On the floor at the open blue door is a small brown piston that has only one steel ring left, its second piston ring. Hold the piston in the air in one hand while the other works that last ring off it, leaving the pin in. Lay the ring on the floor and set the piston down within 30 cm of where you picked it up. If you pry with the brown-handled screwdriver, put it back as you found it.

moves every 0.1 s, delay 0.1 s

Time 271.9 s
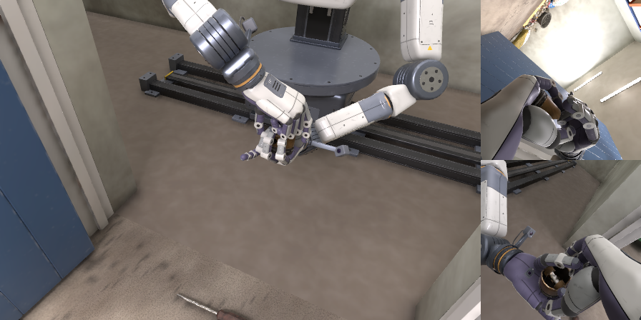C542 R521600383508599511594496467050t515503624i515591626m507544573r490540565l479540558e464550458 L519592379476407473549464580022t516477625i523443602m503436614r488448596l463380588e612602439

hold
Rr500500501
Rm500500501 Lt500501501
Lt500502501i500503498
Lt500502501i499505496
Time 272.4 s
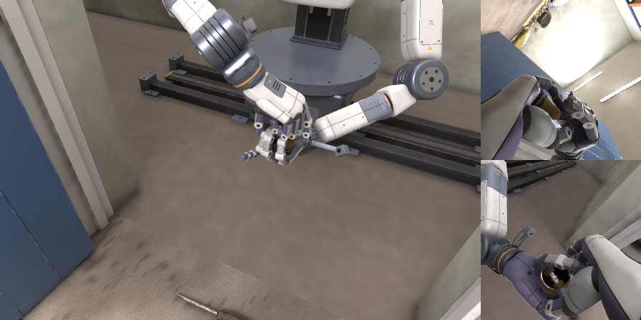C542 R521600383508599512594497467049t515503624i515591626m506544574r490540566l478539559e464550458 L519592379476407473549464580019t515475624i523444602m503439615r488449596l463380588e612602439

Lt499498501i499505496
Lt498495500
Lt498490499
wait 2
R497496498 Lt500497499
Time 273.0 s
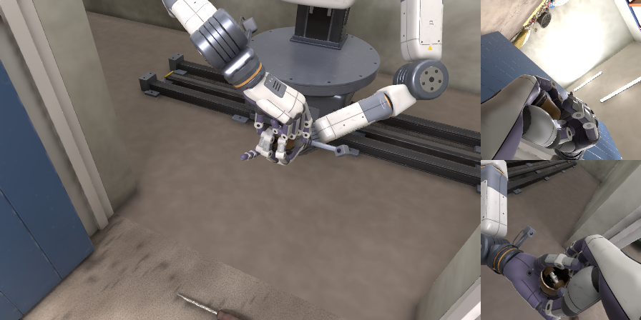C542 R521600383508599512594497467050t515503624i515591626m506544575r490540567l478539559e464550458 L519592379476407473549464580018t515476625i522447599m503439615r488449596l463380588e612602439

R494491496r500500499 Lt500496498
R493484495 Lt500494498
R495479496 Lt499493498
R495473495 Lt499494499
